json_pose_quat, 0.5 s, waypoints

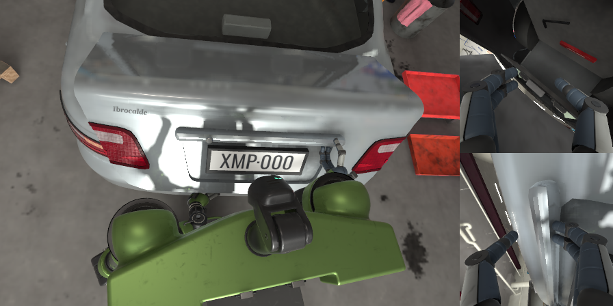R 311 -436 1376, 100 -6 0, 1 5 -100, 55, tips 0 -39 145, 12 33 146, -12 33 146. L 315 -25 1020, 70 -65 -30, 43 72 -54, 59, tips 0 39 145, 12 -38 146, -12 -38 146. Camera 25 152 2325, 30 -20 -93, -17 -97 16
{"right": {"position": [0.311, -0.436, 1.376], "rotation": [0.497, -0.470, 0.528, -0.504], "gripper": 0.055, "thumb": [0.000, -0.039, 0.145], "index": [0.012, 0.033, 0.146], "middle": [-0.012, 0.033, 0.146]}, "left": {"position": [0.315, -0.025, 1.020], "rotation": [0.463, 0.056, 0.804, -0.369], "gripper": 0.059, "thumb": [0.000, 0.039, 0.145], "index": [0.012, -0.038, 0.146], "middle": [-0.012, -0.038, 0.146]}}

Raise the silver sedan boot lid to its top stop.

{"right": {"position": [0.314, -0.437, 1.385], "rotation": [0.502, -0.466, 0.519, -0.512], "gripper": 0.041, "index": [0.012, 0.009, 0.141], "middle": [-0.012, 0.006, 0.139]}, "left": {"position": [0.309, -0.022, 1.049], "rotation": [0.467, 0.055, 0.802, -0.369], "gripper": 0.060, "thumb": [0.000, 0.038, 0.145], "index": [0.012, -0.038, 0.147], "middle": [-0.012, -0.038, 0.147]}}
